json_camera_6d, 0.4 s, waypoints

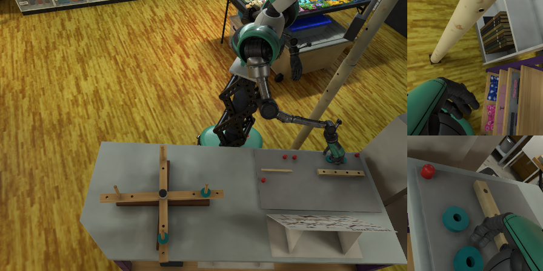R 714 124 1480, -8 58 81, 71 60 -36, 60, tips 15 9 125, 24 84 125, 6 85 126, -10 40 66, -21 39 60. L 609 -394 1752, -31 93 -20, -64 -36 -68, 52, tips 15 -13 124, 21 -80 125, 4 -81 125, -12 -80 121, -27 -83 110. Base. Camera 2077, 8 -59 -80
{"right": {"position": [0.714, 0.124, 1.480], "rotation": [0.696, -0.546, 0.466, 0.713, 0.601, -0.361], "gripper": 0.060, "thumb": [0.015, 0.009, 0.125], "index": [0.024, 0.084, 0.125], "middle": [0.006, 0.085, 0.126], "ring": [-0.010, 0.040, 0.066], "little": [-0.021, 0.039, 0.060]}, "left": {"position": [0.609, -0.394, 1.752], "rotation": [0.701, 0.079, -0.709, -0.644, -0.357, -0.677], "gripper": 0.052, "thumb": [0.015, -0.013, 0.124], "index": [0.021, -0.080, 0.125], "middle": [0.004, -0.081, 0.125], "ring": [-0.012, -0.080, 0.121], "little": [-0.027, -0.083, 0.110]}, "base": [0.000, 0.000, 0.000]}

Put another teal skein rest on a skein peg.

{"right": {"position": [0.713, 0.129, 1.486], "rotation": [0.696, -0.545, 0.466, 0.713, 0.601, -0.362], "gripper": 0.061, "thumb": [0.015, 0.009, 0.125], "index": [0.024, 0.084, 0.125], "middle": [0.006, 0.085, 0.126], "ring": [-0.010, 0.040, 0.066], "little": [-0.022, 0.039, 0.060]}, "left": {"position": [0.609, -0.394, 1.752], "rotation": [0.701, 0.079, -0.709, -0.645, -0.357, -0.676], "gripper": 0.052, "thumb": [0.015, -0.013, 0.124], "index": [0.021, -0.080, 0.125], "middle": [0.004, -0.082, 0.125], "ring": [-0.012, -0.080, 0.122], "little": [-0.027, -0.082, 0.109]}, "base": [0.000, 0.000, 0.000]}
